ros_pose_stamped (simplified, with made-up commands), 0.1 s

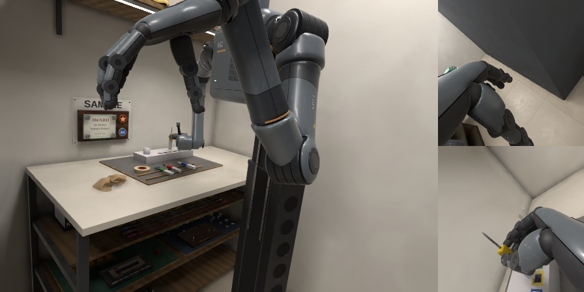R 80 -666 141, 43 -89 -14, -90 -43 -1, 9, tips 17 34 123, 25 60 125, 6 59 124, -14 42 56. L 421 358 384, 1 0 -100, -100 0 -1, 96, tips 17 13 122, 29 -106 123, 6 -107 125, -18 -107 121. Base. Camera 502 704 402, -46 -87 -20, -89 44 11
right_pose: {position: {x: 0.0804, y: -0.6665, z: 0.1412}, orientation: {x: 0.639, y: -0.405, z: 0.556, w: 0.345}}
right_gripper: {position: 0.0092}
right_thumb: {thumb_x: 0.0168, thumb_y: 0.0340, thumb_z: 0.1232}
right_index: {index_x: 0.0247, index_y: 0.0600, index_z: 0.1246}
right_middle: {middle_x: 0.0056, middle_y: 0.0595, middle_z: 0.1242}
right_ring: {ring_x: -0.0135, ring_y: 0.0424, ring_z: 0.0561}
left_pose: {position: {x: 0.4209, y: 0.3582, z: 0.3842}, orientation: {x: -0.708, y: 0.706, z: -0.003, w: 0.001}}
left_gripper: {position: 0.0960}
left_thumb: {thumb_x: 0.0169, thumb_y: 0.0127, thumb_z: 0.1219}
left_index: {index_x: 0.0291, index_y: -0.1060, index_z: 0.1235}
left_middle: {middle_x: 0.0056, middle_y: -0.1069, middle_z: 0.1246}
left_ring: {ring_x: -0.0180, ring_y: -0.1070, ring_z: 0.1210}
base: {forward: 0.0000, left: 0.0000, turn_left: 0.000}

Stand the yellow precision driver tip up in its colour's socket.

right_pose: {position: {x: 0.0805, y: -0.6666, z: 0.1400}, orientation: {x: 0.641, y: -0.402, z: 0.553, w: 0.348}}
right_gripper: {position: 0.0000}
right_thumb: {thumb_x: 0.0179, thumb_y: 0.0459, thumb_z: 0.1198}
right_index: {index_x: 0.0247, index_y: 0.0539, index_z: 0.1228}
right_middle: {middle_x: 0.0056, middle_y: 0.0536, middle_z: 0.1215}
right_ring: {ring_x: -0.0134, ring_y: 0.0425, ring_z: 0.0560}
left_pose: {position: {x: 0.4210, y: 0.3582, z: 0.3841}, orientation: {x: -0.708, y: 0.706, z: -0.003, w: 0.001}}
left_thumb: {thumb_x: 0.0168, thumb_y: 0.0126, thumb_z: 0.1220}
left_index: {index_x: 0.0291, index_y: -0.1059, index_z: 0.1235}
base: {forward: 0.0001, left: 0.0000, turn_left: 0.000}
